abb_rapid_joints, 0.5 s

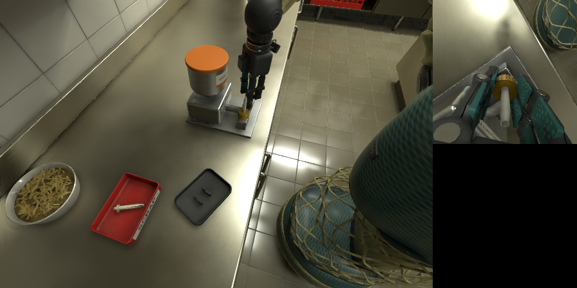R joints 150 20 38 119 139 55 13, 591 -52 85, 0 0 -100, -68 73 0, 30. Torso joints 454. Camera 483 461 536, 24 -51 -83, -92 -39 -2
MoveAbsJ [150.4,19.9,38.4,119.1,138.8,54.5,13.0], vmax, fine, tool0;
g_MoveTo 30.4;
Set_torso [454.1];

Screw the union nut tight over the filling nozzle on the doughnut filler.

MoveAbsJ [146.8,23.5,43.1,119.0,133.8,58.7,-3.8], vmax, fine, tool0;
g_MoveTo 41.6;
